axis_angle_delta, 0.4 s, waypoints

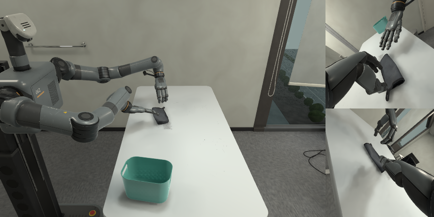R 522 162 38, 21 -3 -98, 80 59 15, 27, tips 58 103 74, 33 141 99, 6 153 102, -22 144 97. L 622 368 87, 2 -12 -99, -25 96 -12, 43, tips 17 -17 123, 26 -76 125, 6 -77 125, -15 -76 121. Camera 658 -917 711, -1 88 -47, 100 1 -1

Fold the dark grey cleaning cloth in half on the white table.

right position: 2.1 1.8 -2.5; rotation: -0.03 0.08 -1.00 1.0; gripper: 2.8; thumb: 0.0 0.1 0.0; index: 0.0 0.2 -0.3; middle: 0.0 0.0 0.0; ring: 0.0 0.0 0.0
left position: -0.5 -0.7 -3.6; rotation: 0.56 -0.24 -0.80 1.5; gripper: 4.8; thumb: 0.0 0.3 0.0; index: 0.0 -0.2 0.0; middle: 0.0 -0.2 0.0; ring: 0.0 -0.3 0.0
